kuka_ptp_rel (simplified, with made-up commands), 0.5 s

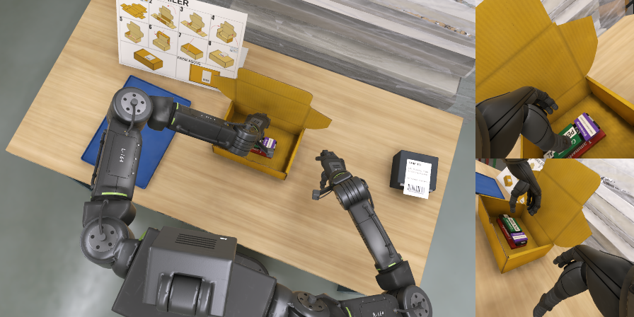R joints 31 55 -47 116 47 -56 27, 482 -184 942, -2 10 -99, 90 43 3, 75, tips 13 -6 104, 17 81 107, 3 83 106, -11 83 103, -23 77 91. L joints 84 24 -113 101 38 -61 100, 531 22 934, 0 -10 -100, -100 1 0, 48, tips 13 -8 104, 18 -69 105, 3 -70 105, -10 -71 102, -23 -71 92. Torso joints 808. Base. Camera 95 -60 2165, 26 9 -96, 37 -93 1

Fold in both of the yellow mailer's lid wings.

R: PTP_REL {A1 -5.60, A2 0.76, A3 6.33, A4 -1.68, A5 4.83, A6 7.28, A7 12.70}
R: GRIP(40.4)
R: SET_thumb({thumb_x 0.1, thumb_y 10.2, thumb_z 0.0})
R: SET_index({index_x -0.2, index_y -13.4, index_z 0.1})
R: SET_middle({middle_x 0.1, middle_y -17.0, middle_z 0.1})
R: SET_ring({ring_x 0.1, ring_y -17.0, ring_z -0.7})
R: SET_little({little_x -0.4, little_y -7.3, little_z 0.4})
L: PTP_REL {A1 0.21, A2 27.14, A3 -2.07, A4 8.16, A5 -2.35, A6 25.37, A7 -3.45}
L: GRIP(30.6)
L: SET_thumb({thumb_x 0.4, thumb_y -3.1, thumb_z 0.1})
L: SET_index({index_x 0.0, index_y 1.4, index_z 0.1})
L: SET_middle({middle_x 0.1, middle_y 2.5, middle_z 0.1})
L: SET_ring({ring_x 0.0, ring_y 4.9, ring_z 0.1})
L: SET_little({little_x 0.1, little_y 5.0, little_z 0.1})
